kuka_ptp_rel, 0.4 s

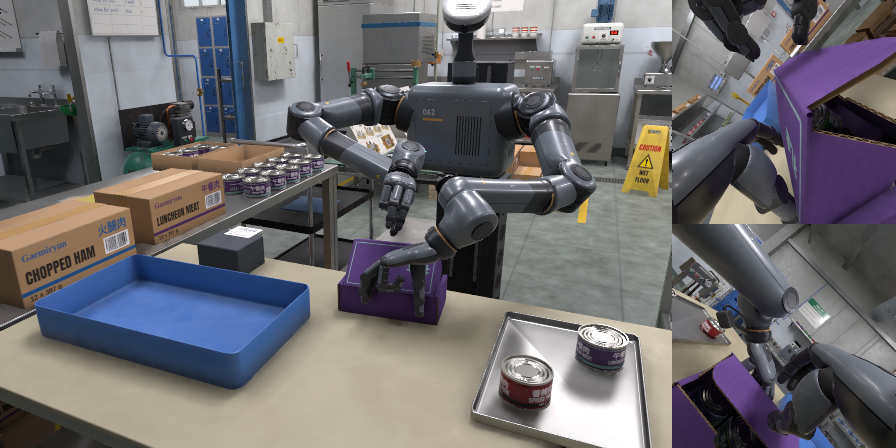R joints 78 45 -91 115 1 -68 92, 603 53 1011, 59 2 -80, 75 36 56, 38, tips 16 19 124, 26 74 125, 6 74 124, -13 40 67. L joints 52 36 -37 71 84 -58 -54, 717 105 899, 26 -11 -96, -24 95 -17, 88, tips 16 6 124, 28 -98 125, 6 -99 125, -13 -41 64. Torso joints 635. Base. Camera 1543 489 1371, -80 -50 -32, -52 85 -2

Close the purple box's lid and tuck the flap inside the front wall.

R: PTP_REL {A1 -0.67, A2 -2.22, A3 -1.14, A4 -4.47, A5 0.38, A6 2.58, A7 0.47}
L: PTP_REL {A1 0.04, A2 -0.04, A3 0.02, A4 -0.18, A5 0.08, A6 -0.02, A7 -0.14}
L: GRIP(87.9)
L: SET_ring({ring_x 0.0, ring_y 1.0, ring_z 0.4})
